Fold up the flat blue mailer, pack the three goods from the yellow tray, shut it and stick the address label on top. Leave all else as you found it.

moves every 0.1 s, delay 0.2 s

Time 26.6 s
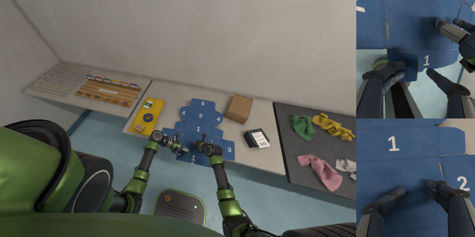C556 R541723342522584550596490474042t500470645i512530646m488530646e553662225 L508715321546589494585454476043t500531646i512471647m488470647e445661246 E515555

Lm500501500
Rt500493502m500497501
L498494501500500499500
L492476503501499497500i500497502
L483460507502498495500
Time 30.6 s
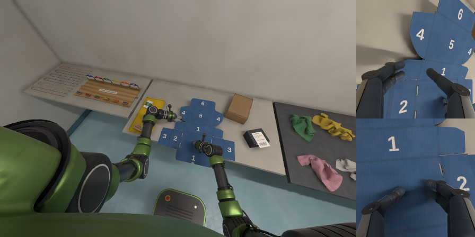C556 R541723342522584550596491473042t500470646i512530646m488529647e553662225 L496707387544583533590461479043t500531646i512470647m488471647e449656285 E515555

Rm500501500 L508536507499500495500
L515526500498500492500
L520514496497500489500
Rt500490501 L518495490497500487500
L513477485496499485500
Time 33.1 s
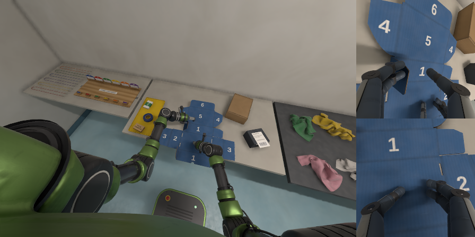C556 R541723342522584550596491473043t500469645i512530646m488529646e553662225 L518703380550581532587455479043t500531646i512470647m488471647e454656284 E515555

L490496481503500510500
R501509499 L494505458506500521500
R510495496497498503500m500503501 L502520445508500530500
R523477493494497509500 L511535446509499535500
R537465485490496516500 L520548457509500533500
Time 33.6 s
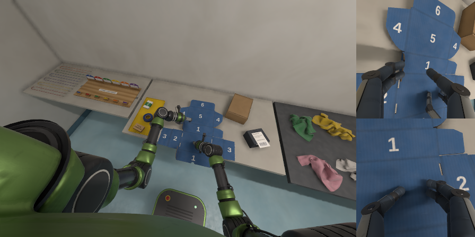C556 R541723341522584549596490473043t500469646i512530646m488529647e553662224 L511699373539585535592467478043t500531646i512470647m488471647e452659277 E515555

R546459476489496521500t500502499m500500499 L525555468508500529500
R552467464487495526500t500508499m500499499 L521552479506500520500
R555477456487495529500t500508498m500498499 L513545488
R556485451487495531500t500506499 L506534494
R555491447487495532500 L501525498
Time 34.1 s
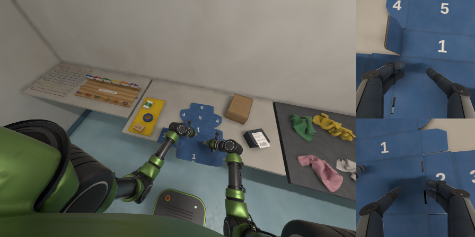C556 R555713333499592538597510478048t500465646i512530646m488530647e553662224 L517717359505590544597506477043t500531646i512470647m488470647e453661264 E515555

R545503443489495532500 L500516499
R532516439490495533500
R518530450493496528500 L498510499499500501500m500501500
R508539466496497522500 L498510499
R497540484499497514500
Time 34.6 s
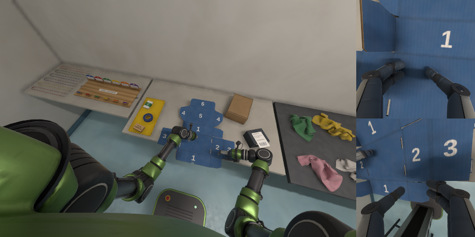C556 R572712313458588524586547480043t500469646i512530646m488530647e556661229 L518723359503589545597508477043t500529645i512470647m488469646e454661266 E515555

R488536496500497510500 Lm500503500
R478525504 Lt500503501
R471514508 Lt500503502
R470496508500500500500 Lt500504502m500504501
R473479506499500497500
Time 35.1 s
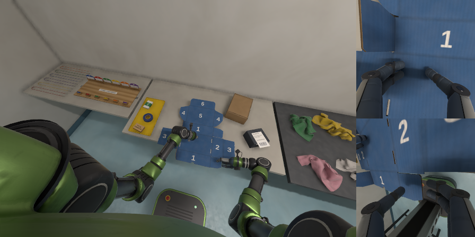C556 R569725308442579521577561482043t500469646i512530646m488530647e561661233 L518723359503589545597508477042t500529645i512470647m488469646e454661266 E515555

R475466506499500495500 Lm500505501
R474462506499500494500 Lt500505502
R469465507499500494500i500499500 Lm500505500
R463471508499500494500
R458481509499500494500 Lt500505501m500505500
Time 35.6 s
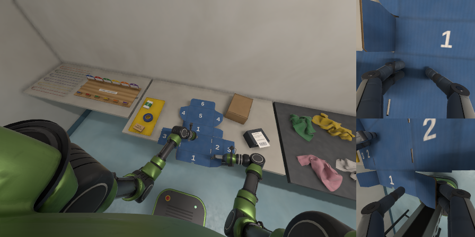C556 R559717311446582520580557481044t500469646i512531646m488530647e556661229 L518723359503589545597508477042t500529645i512470647m488469647e454661266 E515555

R455491511499500493500i500498501
R456504510498500493500 Lt500506501
R458515510499500493500i500498500m500498499 Lm500505500
R464526508499500494500m500497499 Lm500505500
R472534507499500495500i500500499
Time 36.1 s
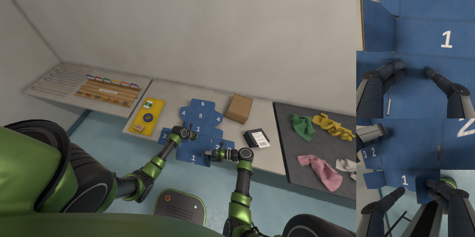C556 R544712314454587518585549480044t500469646i512530647m488531647e552662222 L518723359503589545597508477043t500530645i512470647m488470647e454661266 E515555

R482529504
R490519503i500501500
R496509501
R498505500 Lt500506502
R504491500501501501500i500503502m500500501 Lm500505499
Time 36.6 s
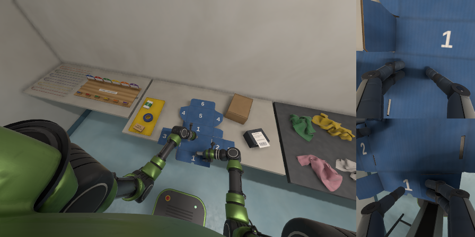C556 R535721316459590517588544480041t500469646i512527645m488528646e552662222 L518723359503589545597509477043t500530645i512470647m488470647e454661266 E515555

R511473499502501503500m500501501
R522458498504502504500i500504502 Lm500506499
R532449497506502504500i500501501
R540451496506503503500m500501500
R545455496507503503500i500499500
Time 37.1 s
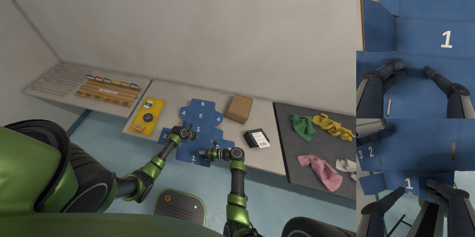C556 R539713316458588520587546480043t500469646i512530647m488528647e552661220 L519723359503589545597508477042t500530646i512470647m488471646e454661266 E515555

R537467497505503502500i500499499
R524480499 Lt500507502
Lm500504500
hold
hold
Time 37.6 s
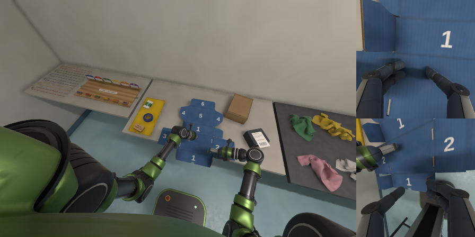C556 R552699315456585528584550480043t500469646i512529647m488529647e550661220 L518723359503589545597508477042t500530646i512470647m488471646e454661266 E515555

Lt500508501
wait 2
Lm500503500
R500501501
hold
Lm500502500
hold
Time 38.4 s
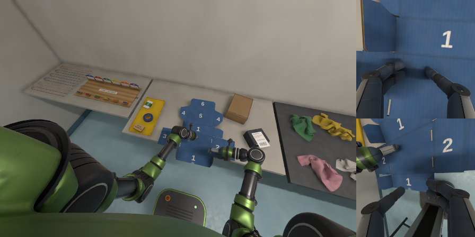C556 R552699315456585528584550480043t500469646i512529646m488529647e551661220 L518723359503589545597508477042t500530645i512470647m488472646e454661266 E515555

hold
R511500522504502498500 Lt500508502
R521499543508504496500
R530499562511507494500
R534499570512508493500 Lm500501501
R535499573513508492500
R536500573513508492500
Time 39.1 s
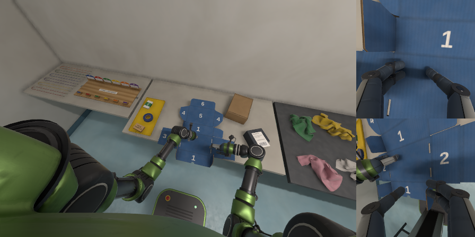C556 R557699324460585534585549480043t500469646i512529646m488529647e554662226 L518723359503589545597508477042t500530645i512470647m488471646e454661266 E515555

R536508571510506493500
R538517569506504493500
R538525567502502494500 Lt500509502
R538530564500501494500 Lm500500501
R531535554
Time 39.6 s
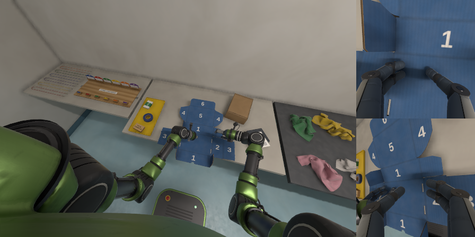C556 R571700351471582549588543479043t500469646i512529646m488529647e563659244 L518723359503589545597508477042t500530645i512470647m488471647e454661266 E515555

R523539542
R510542527500500501500
R499540516501500504500
R487529509502500508500 Lm500499500
R480515505503501511500
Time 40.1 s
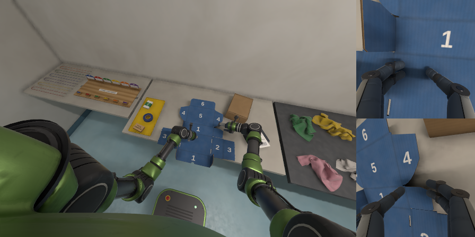C556 R582714371475583549589540479043t500469646i512529646m488529647e575649267 L518723359503589545597508477042t500530645i512470647m488471647e454661265 E515555

R479493498503501514500
R480477491503500516500 Lt500510502
R477466488502500511500
R470465489501500505500 Lt500511502
R461471494500500498500m500498500
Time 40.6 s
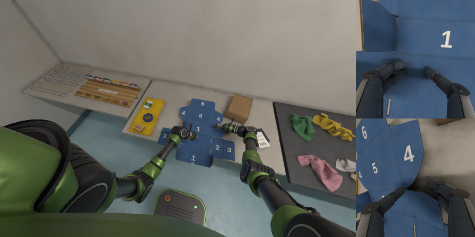C556 R576718373464577552583552480044t500469646i512529646m488531647e576645271 L518723359503589545597508477042t500530645i512470647m488471646e454661265 E515555

R454480500499500494500m500497500
R452493506499500493500
R452505511499500493500m500495499 Lm500499501
R458518515498500493500 Lt500512502
R465526516498500492500m500494499
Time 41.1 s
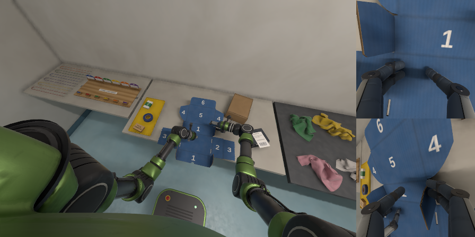C556 R563708371464577552583552480044t500469646i512529646m488532647e567653261 L518723359504589545597508477042t500530645i512470647m488471646e454661266 E515555

R477524512
R487515507
Rm500499500
R499500500
R505488494500500501500m500501500
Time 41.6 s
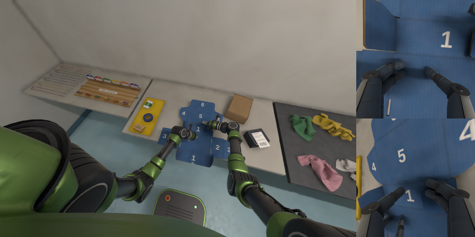C556 R551715376471581550587544479041t500469646i512529646m488527646e563652264 L518723359504589545597508477042t500530645i512470647m488471646e454661265 E515555

R512475488501500502500m500502500
R519466482 Lm500498501
R525462480m500503501 Lt500512502
R530462480500500500500
R531465482499500498500 Lm500497502
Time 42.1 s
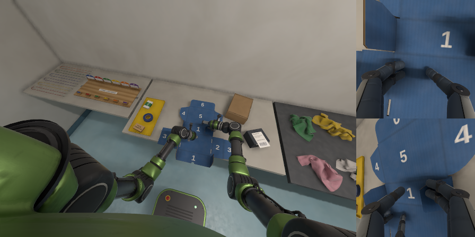C556 R553710374470581551587545479042t500469646i512529646m488527646e563654261 L518723359503589545597508477042t500530645i512470647m488471646e454661265 E515555

R524475487
hold
R506495497 Lt500512501
R502499499 Lm500496501
hold
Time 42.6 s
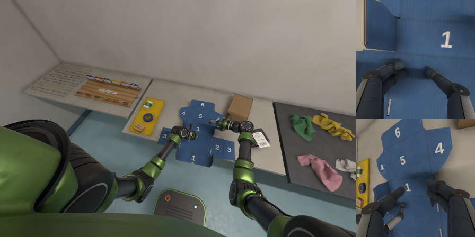C556 R562698367471581551587544479043t500469646i512529646m488529647e564656255 L518723359503589545597508477042t500530646i512470647m488472647e454661266 E515555

hold
Lt500512502
R500499497500499498500t500496500i500504500m500504500 L499510499498501499500m500495501
R500493480500493485500t500488500i500513500m500512500 L497509500491502492500
R499487461501487470500t500482500i500518500m500518500 L495508502483504484500
